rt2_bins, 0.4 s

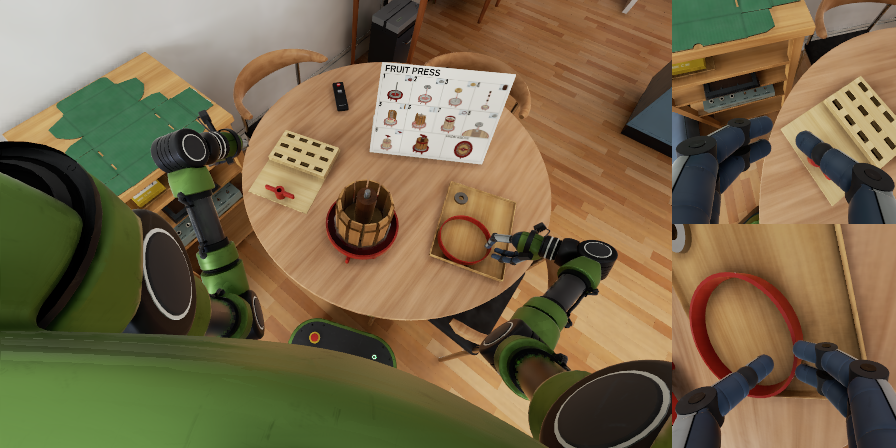R 523 -354 786, 14 39 -91, -30 -86 -41, 18, tips 0 -18 146, 12 16 146, -12 17 146. L 487 439 1000, 40 40 -82, 71 -71 0, 20, tips 0 19 146, 12 -19 147, -12 -18 147. Base. Camera 92 18 1619, 41 12 -90, 29 -96 0

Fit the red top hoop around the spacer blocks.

0 128 127 120 128 128 128 218 128 128 128 128 128 128 128 128 128 128 128 128 128 128 128 213 128 128 128 128 128 128 128 128 128 128 128 128
